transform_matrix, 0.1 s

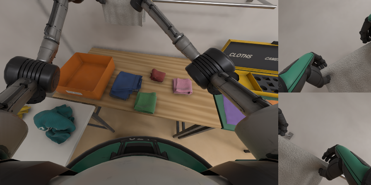R 757 -4 436, 76 0 -65, 64 -13 75, 30, tips 15 23 125, 21 68 125, 4 68 125, -13 67 122, -27 72 109. L 792 188 435, 70 -29 -65, -64 13 -75, 30, tips 15 -24 124, 21 -70 125, 4 -68 125, -13 -68 122, -27 -70 109. Base. Head 0 54. Camera 93 0 570, 54 0 -84, 0 -100 0
right matrix: 0.086 0.643 0.761 0.757 0.991 -0.133 0.000 -0.004 0.101 0.754 -0.649 0.436; gripper: 0.030; thumb: 0.015 0.023 0.125; index: 0.021 0.068 0.125; middle: 0.004 0.068 0.125; ring: -0.013 0.067 0.122; little: -0.027 0.072 0.109
left matrix: -0.308 -0.644 0.700 0.792 -0.946 0.134 -0.294 0.188 0.096 -0.753 -0.651 0.435; gripper: 0.030; thumb: 0.015 -0.024 0.124; index: 0.021 -0.070 0.125; middle: 0.004 -0.068 0.125; ring: -0.013 -0.068 0.122; little: -0.027 -0.070 0.109
base: 0.000 0.000 0.000
head: -0.001 0.948

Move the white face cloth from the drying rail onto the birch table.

right gripper: 0.011; thumb: 0.015 0.028 0.125; index: 0.021 0.064 0.125; middle: 0.004 0.063 0.125; ring: -0.013 0.061 0.122; little: -0.027 0.067 0.109
left gripper: 0.023; thumb: 0.015 -0.027 0.124; index: 0.021 -0.066 0.125; middle: 0.004 -0.063 0.125; ring: -0.013 -0.063 0.122; little: -0.027 -0.065 0.109
base: 0.000 0.000 0.001
